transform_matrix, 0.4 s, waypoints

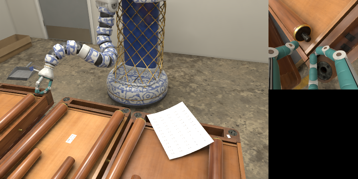R 793 -371 120, 68 -12 -72, -72 -27 -64, 31, tips 0 -45 147, 13 8 147, -8 5 147. Camera 1622 521 834, -79 -27 -55, -31 95 -2
matrix: 0.117 -0.720 0.684 0.793 -0.956 -0.269 -0.120 -0.371 0.271 -0.640 -0.719 0.120; gripper: 0.031; thumb: 0.000 -0.045 0.147; index: 0.013 0.008 0.147; middle: -0.008 0.005 0.147

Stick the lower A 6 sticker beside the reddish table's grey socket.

matrix: -0.008 -0.728 0.685 0.793 -0.988 -0.101 -0.119 -0.371 0.156 -0.678 -0.718 0.118
